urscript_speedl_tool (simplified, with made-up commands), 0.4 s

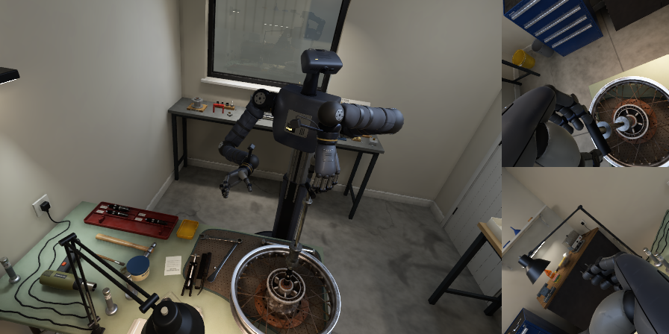R 22 677 875, 25 9 -96, -97 2 -25, 78, tips 15 0 124, 21 93 126, 4 93 125, -12 94 122, -28 95 107. L 249 499 720, -4 94 34, -12 -34 93, 35, tips 15 -22 125, 21 -72 125, 4 -71 125, -13 -72 122, -27 -74 109. Base. Camera 1157, 6 54 84, 99 -11 0

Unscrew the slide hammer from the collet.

right: speedl(in_tool([0.000, 0.000, 0.000, 0.00, 0.00, 0.00]), a=5)
right: rq_move(48)
right: set_thumb([0.000, 0.000, 0.000])
right: set_index([0.000, 0.000, 0.000])
right: set_middle([0.000, 0.000, 0.000])
right: set_ring([0.000, 0.000, 0.000])
right: set_little([0.000, 0.000, 0.000])
left: speedl(in_tool([0.002, 0.004, 0.001, 0.00, -0.68, 1.87]), a=5)
left: rq_move(163)
left: set_thumb([0.000, 0.000, 0.000])
left: set_index([0.000, 0.000, 0.000])
left: set_middle([0.000, 0.000, 0.000])
left: set_ring([0.000, 0.000, 0.000])
left: set_little([0.000, 0.000, 0.000])
set_base([0.000, 0.000, 0.000])
